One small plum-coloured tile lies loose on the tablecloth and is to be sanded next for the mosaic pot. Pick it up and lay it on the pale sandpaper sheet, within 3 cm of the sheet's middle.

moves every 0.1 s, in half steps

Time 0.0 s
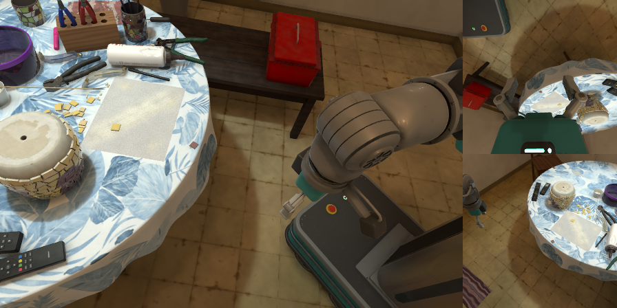C557 R544612299500600500421500439070e566563309

hold
R492500514500498502500
R477500534498496504495
R461500553498494510500
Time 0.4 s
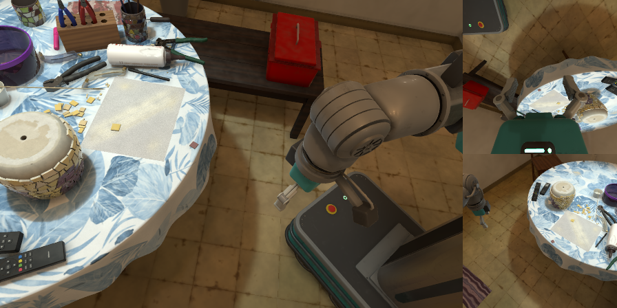C557 R540612304498600499422498437070e565563312

R451498569498492514490
R447498577498490518500
R445496581500488522485
R445494581506486524500
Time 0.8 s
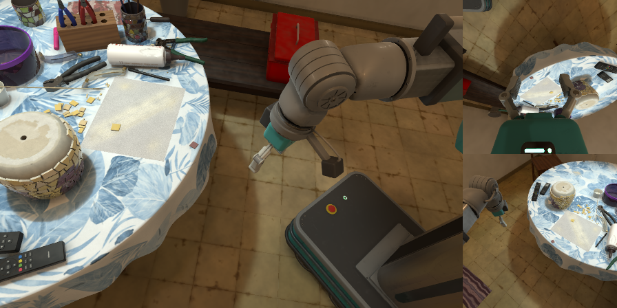C557 R528611321484599498429487431057e561563327

R445492581510486526490
R443490581514486526500
R443486581518488524493
R443484581522488522500
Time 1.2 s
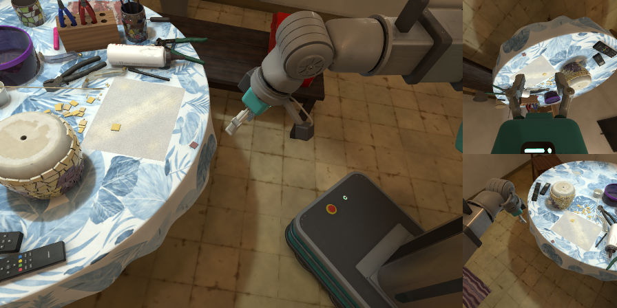C557 R516609339466594505439483423046e557563339

R445482583526488520494
R445484583528490518500
R445482581528494514500
R449484575526494510500
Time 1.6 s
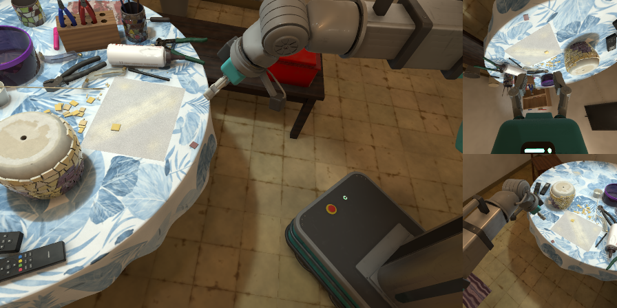C557 R504605357455587520446492416042e552563348

R453484567522496508500
R461488555518498506500
R471492542512498502500
R484494526508500502500
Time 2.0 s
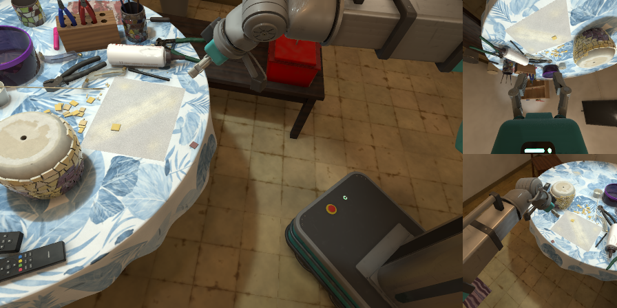C557 R497603368452583529448499414042e545563355

R494496512
hold
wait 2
R500506498
R500514500e498514500
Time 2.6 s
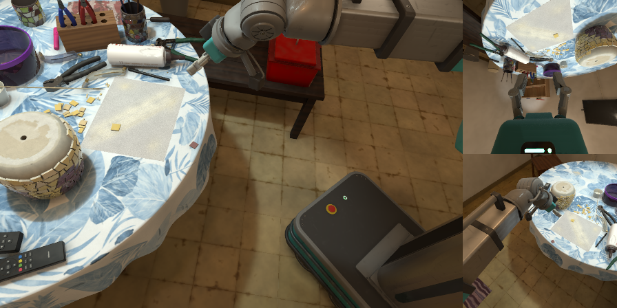C557 R496603369451582530448500415042e545563355

R500522500e498522502
R500530500e500530502
R500540500e498538502
R500548500e498542502
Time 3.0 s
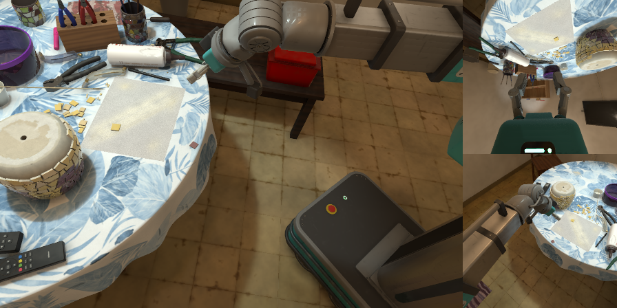C557 R496610369451582530448500415042e545570355

R500554500e494544502
R500554500e494544502
R500554500e496544502
R500554500e498544502
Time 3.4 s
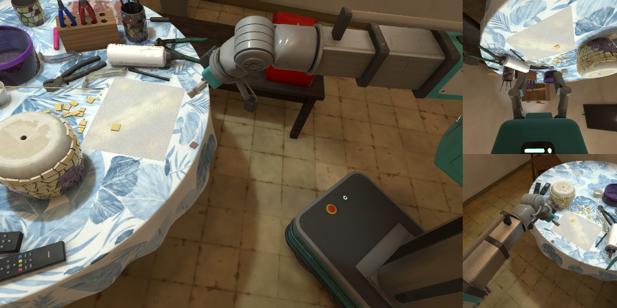C557 R496621369453583529448500415042e544580355

R500552500e498544502
R500552500e498544500
R500554500e498544502
R500554500e498544502
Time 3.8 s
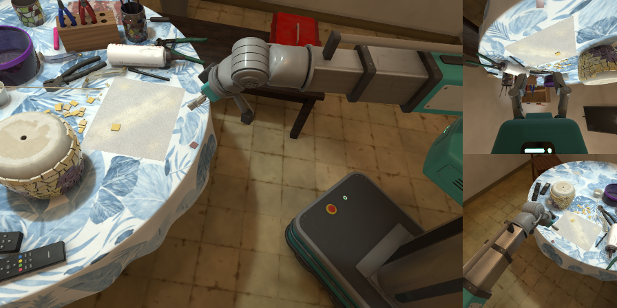C557 R496631369453583529448500415042e544590355

R500554500e498542502
R500554500e498544500
R500554500e498544500
R500554500e498544500
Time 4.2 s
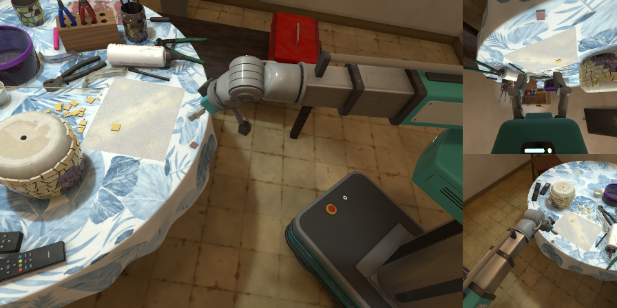C557 R496641369453583529448500415042e544600355

R500554498e500544500
R500552500e500544500
R500552500e500542502
R500554500e498544502
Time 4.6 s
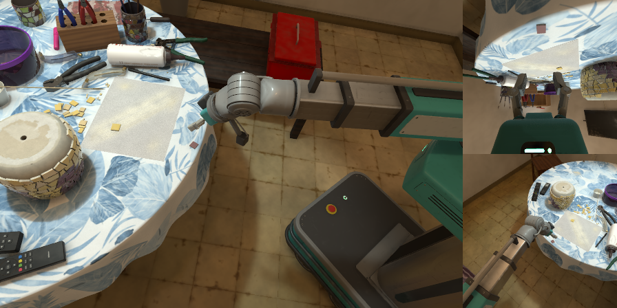C557 R496651369453583529448500415042e544610355

R500552500e500542500
R500552500e500544502
R500552500e500544500
R500552500e500544502
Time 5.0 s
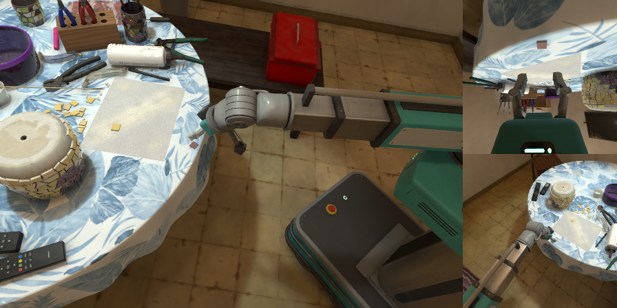C557 R496659369453583529448500415042e544620355

R500550500e500544500
R500544500e504544498
R500534500e504536498
R502520500e502522500
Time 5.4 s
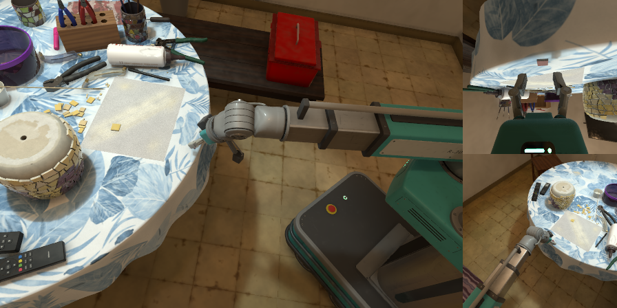C557 R496670369451582530448500415042e545629355

R502508500e500508500
hold
hold
R498500500498500498500
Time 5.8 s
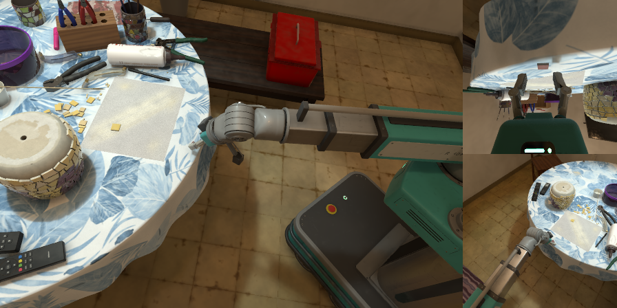C557 R496671369451582530448500415042e545631355

R494510498494500490500
R490516498490500484500
R488516500490500484500
R492512500492500488500
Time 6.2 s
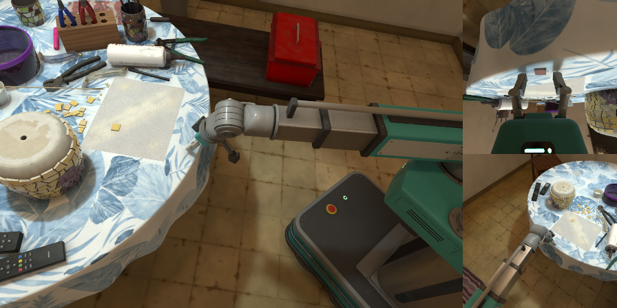C557 R494674369460589524448500415042e539630357

R496506500496500492500
hold
R500500500
R500500500500500500460
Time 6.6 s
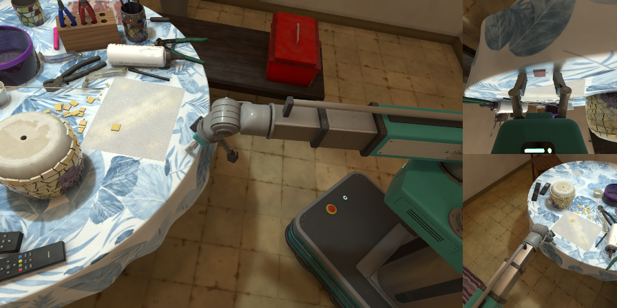C557 R494674368463590523448500415042e537630358

R500500500500500500460
R500500500500500500460
hold
hold
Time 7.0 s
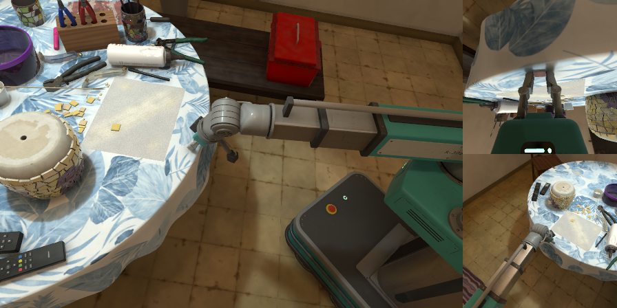C557 R494674368463590523448500415019e537630358

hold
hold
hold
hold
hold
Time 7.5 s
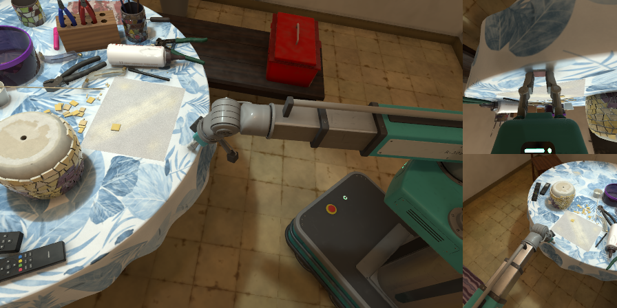C557 R494674368463590523448500415018e537630358

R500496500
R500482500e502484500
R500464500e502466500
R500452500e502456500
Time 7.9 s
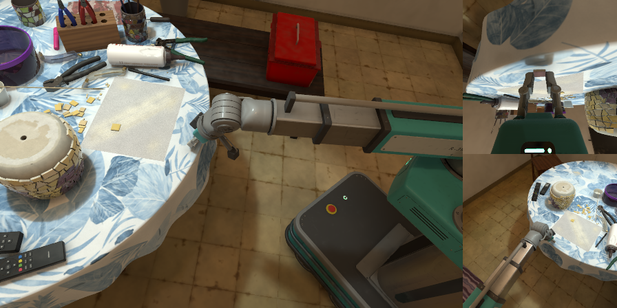C557 R494669368463590523448500415019e537627358

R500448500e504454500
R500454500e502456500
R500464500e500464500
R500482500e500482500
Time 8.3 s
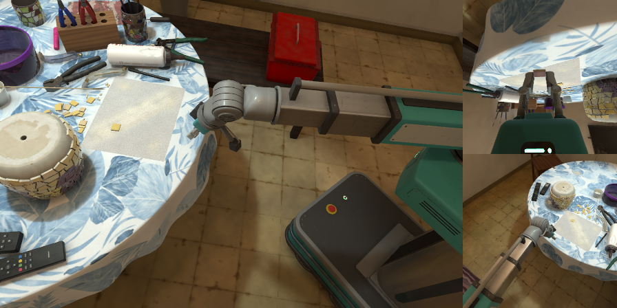C557 R494661368463590523448500415019e537617358

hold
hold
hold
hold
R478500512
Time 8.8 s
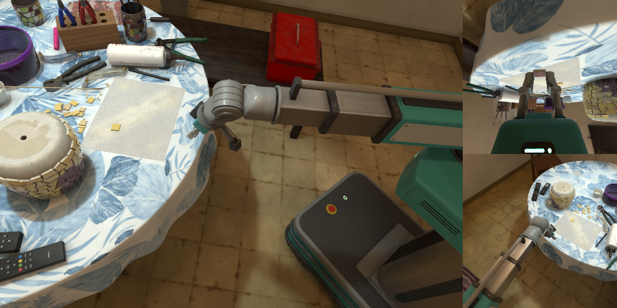C557 R494660369463590523448500415019e537617358

R456500525
R433500537500498500500
R423498543500498502500
R417500545
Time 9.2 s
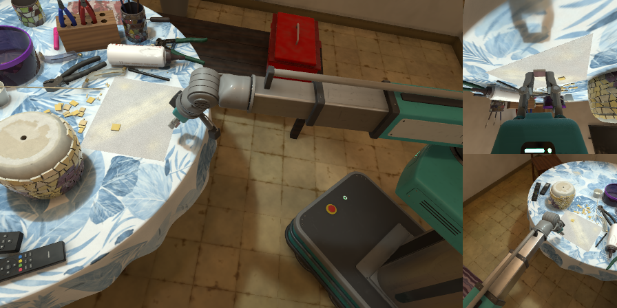C557 R479660377462590523449500414018e524617364

R415500547500498502500
R415498547
R417498547502498500500
R425498541502498500500
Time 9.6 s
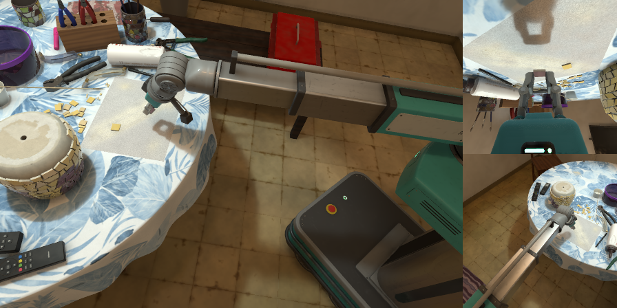C557 R460660387462590523450500413018e506617374

R433500537
R450500529
R464500521
R482498510
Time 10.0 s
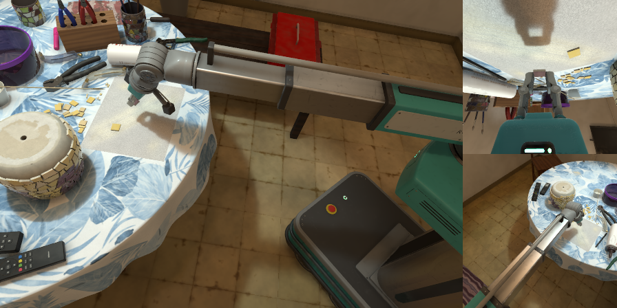C557 R450660393461589523450500413018e494617380

R494498502
hold
hold
hold
R500510500e502512500
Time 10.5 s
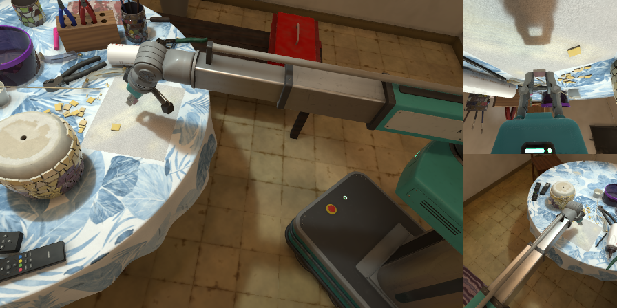C557 R450660393461589523450500413018e493617380

R500526500e502528500
R500542500e500538502
R500548500e500544502
R500550500e500544502
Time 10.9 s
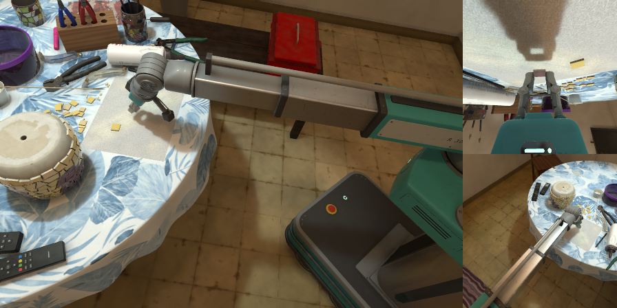C557 R450669393461590522450500413018e493624380

R500542500e502544500
R502526500e504528500
hold
hold
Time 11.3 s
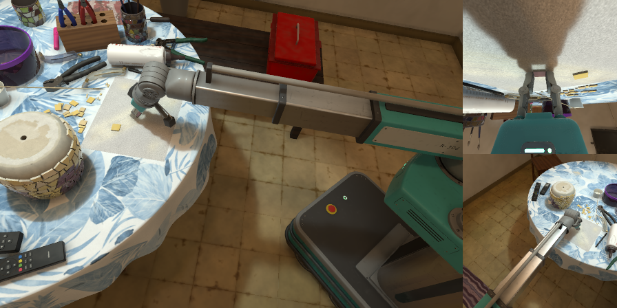C557 R450674393461589523450500413018e494630380

R498500500
hold
hold
R500500500500500502524
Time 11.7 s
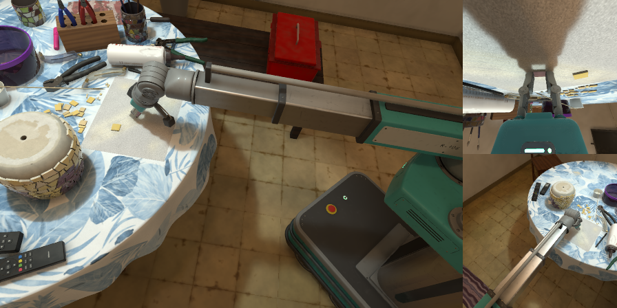C557 R450674393461589523450500413018e493630380

hold
hold
hold
hold
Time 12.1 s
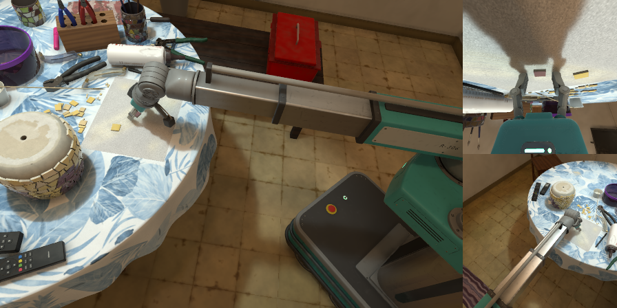C557 R450674393461589523450500413042e494630380

hold
hold
hold
R500496500
R500486500e500486500
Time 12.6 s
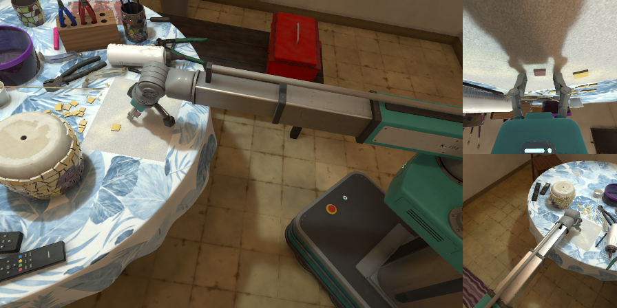C557 R450673393461589523450500413042e494630380

R500470500e500470500
R500454500e502460498
R502444500e506456498
R502444500e506456498
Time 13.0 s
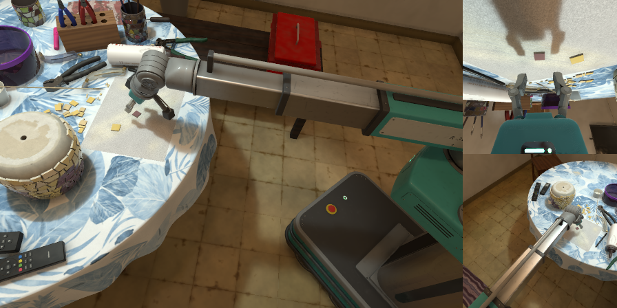C557 R450664393459588523450500413042e494622380

R500444500e502456498
R500446500e500458500
R500448500e500456500
R500454500e496458502
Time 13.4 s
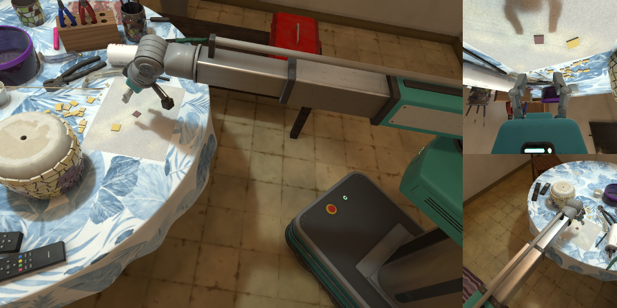C557 R450654393460588523450500413042e494612380

R500468500e494466502
hold
hold
hold
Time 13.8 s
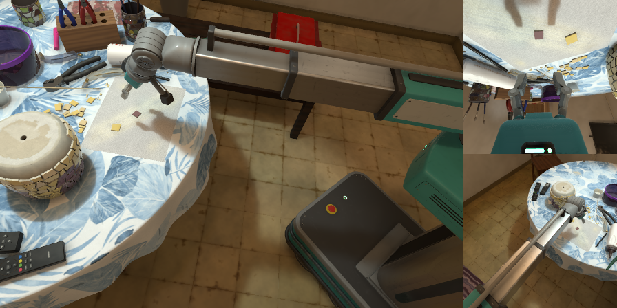C557 R450651393461589523450500413042e494608380

hold
hold
hold
hold
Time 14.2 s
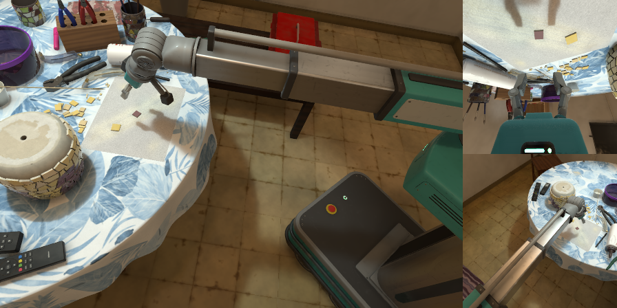C557 R450651393461589523450500413042e494608380

hold
hold
hold
hold
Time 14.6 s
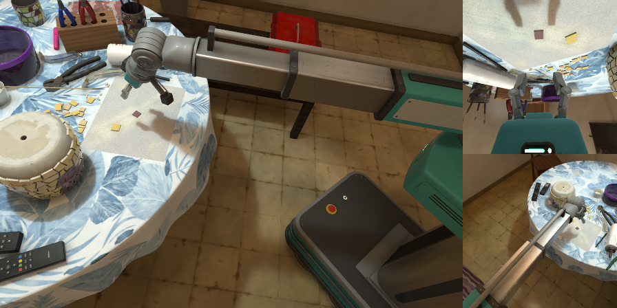C557 R450651393461589523450500413042e494608380

done
